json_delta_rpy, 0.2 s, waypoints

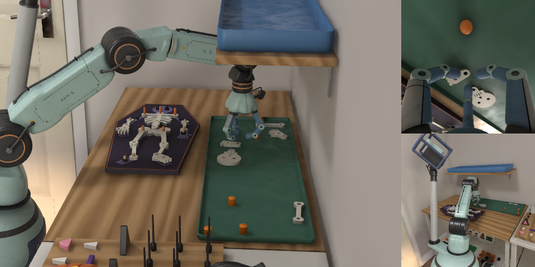R 591 248 30, 0 0 -100, 33 -95 0, 31, tips 0 -24 133, 21 11 132, -20 12 133. Base. Camera 559 -1441 745, -5 92 -38, 100 5 1

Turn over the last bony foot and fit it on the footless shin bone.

{"arm": {"position": {"x": -1.1, "y": 0.9, "z": -7.0}, "rotation": {"roll": 0.0, "pitch": 0.0, "yaw": 0.5}, "thumb": {"thumb_x": 0.0, "thumb_y": -0.3, "thumb_z": -0.1}, "index": {"index_x": 0.1, "index_y": 0.0, "index_z": -0.1}, "middle": {"middle_x": 0.3, "middle_y": -0.3, "middle_z": 0.0}}, "base": {"forward": -0.1, "left": 0.1, "turn_left": 0.0}}
